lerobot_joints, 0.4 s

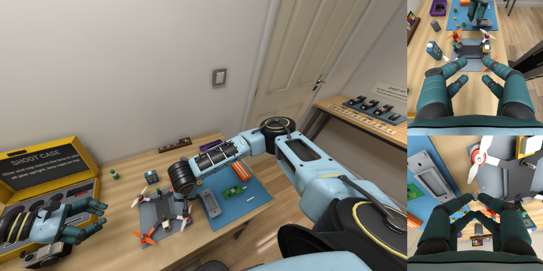R joints 79 34 -102 120 60 -82 20, 388 -81 902, 21 -6 -98, 32 95 1, 8, tips 18 -12 131, 19 12 131, -19 5 130, -19 -6 130. L joints 56 81 -73 113 131 -57 9, 394 193 989, -2 -79 -62, -100 2 0, 26, tips 19 21 131, 19 -21 131, -19 -21 131, -19 21 131. Torso joints 748. Base. Camera 129 -34 1455, 67 -32 -67, -42 -91 0
{"right_j1.pos": 79.2, "right_j2.pos": 33.8, "right_j3.pos": -102.5, "right_j4.pos": 120.2, "right_j5.pos": 60.4, "right_j6.pos": -82.4, "right_j7.pos": 19.7, "right_grip.pos": 8, "right_thumb_x.pos": 18.5, "right_thumb_y.pos": -12.1, "right_thumb_z.pos": 131.3, "right_index_x.pos": 18.6, "right_index_y.pos": 12.5, "right_index_z.pos": 131.5, "right_middle_x.pos": -18.6, "right_middle_y.pos": 4.9, "right_middle_z.pos": 130.3, "right_ring_x.pos": -18.6, "right_ring_y.pos": -6.4, "right_ring_z.pos": 130.4, "left_j1.pos": 55.8, "left_j2.pos": 80.7, "left_j3.pos": -73.3, "left_j4.pos": 113.1, "left_j5.pos": 131.1, "left_j6.pos": -56.8, "left_j7.pos": 9.1, "left_grip.pos": 23, "left_thumb_x.pos": 18.6, "left_thumb_y.pos": 20.9, "left_thumb_z.pos": 131.2, "left_index_x.pos": 18.6, "left_index_y.pos": -20.9, "left_index_z.pos": 131.1, "left_middle_x.pos": -18.6, "left_middle_y.pos": -21.1, "left_middle_z.pos": 131.4, "left_ring_x.pos": -18.6, "left_ring_y.pos": 21.1, "left_ring_z.pos": 131.1, "t1.pos": 747.9, "forward.pos": 0.0, "left.pos": 0.0, "turn_left.pos": 0.0}

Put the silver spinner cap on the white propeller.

{"right_j1.pos": 76.3, "right_j2.pos": 28.5, "right_j3.pos": -103.7, "right_j4.pos": 123.7, "right_j5.pos": 57.5, "right_j6.pos": -86.5, "right_j7.pos": 32.6, "right_grip.pos": 0, "right_thumb_x.pos": 18.5, "right_thumb_y.pos": -3.0, "right_thumb_z.pos": 127.6, "right_index_x.pos": 18.6, "right_index_y.pos": -2.1, "right_index_z.pos": 125.5, "right_middle_x.pos": -18.6, "right_middle_y.pos": -6.0, "right_middle_z.pos": 125.2, "right_ring_x.pos": -18.6, "right_ring_y.pos": 4.6, "right_ring_z.pos": 125.1, "left_j1.pos": 55.9, "left_j2.pos": 80.7, "left_j3.pos": -73.3, "left_j4.pos": 113.1, "left_j5.pos": 131.0, "left_j6.pos": -56.7, "left_j7.pos": 9.2, "left_grip.pos": 23, "left_thumb_x.pos": 18.6, "left_thumb_y.pos": 21.0, "left_thumb_z.pos": 131.3, "left_index_x.pos": 18.6, "left_index_y.pos": -20.6, "left_index_z.pos": 131.4, "left_middle_x.pos": -18.6, "left_middle_y.pos": -21.7, "left_middle_z.pos": 131.2, "left_ring_x.pos": -18.6, "left_ring_y.pos": 21.6, "left_ring_z.pos": 131.5, "t1.pos": 747.9, "forward.pos": -0.1, "left.pos": 0.0, "turn_left.pos": 0.0}
